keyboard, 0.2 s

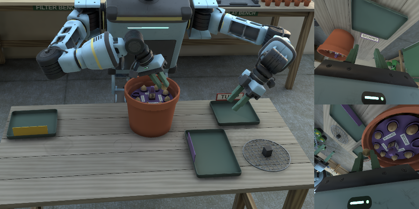R 64 780 1245, 54 84 5, -79 48 38, 21. L 326 800 1167, -55 83 -8, 18 3 -98, 46. Base. Camera 1780, 3 58 82, 100 -5 0

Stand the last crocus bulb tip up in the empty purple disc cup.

R> a31 r1 w22 i6 e14 j10 x1 L> d50 f39 s11 i2 q1 l10
